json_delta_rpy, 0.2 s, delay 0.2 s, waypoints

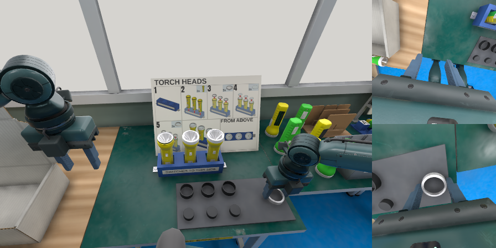R 374 -309 26, 0 0 -100, 3 -100 0, 54. L 379 216 221, 0 0 -100, -1 -100 0, 52. Base. Head -4 40. Camera 114 -6 550, 76 -5 -64, -7 -100 0

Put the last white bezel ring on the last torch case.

{"right": {"position": {"x": 12.8, "y": 28.6, "z": 72.0}, "rotation": {"roll": 1.9, "pitch": -2.7, "yaw": 20.5}, "grip": 0.44}, "left": {"position": {"x": -0.1, "y": 0.1, "z": 0.1}, "rotation": {"roll": 0.1, "pitch": -0.2, "yaw": 0.0}}, "base": {"forward": 0.1, "left": 0.3, "turn_left": 0.0}, "head": {"pan": 0.1, "tilt": 0.0}}
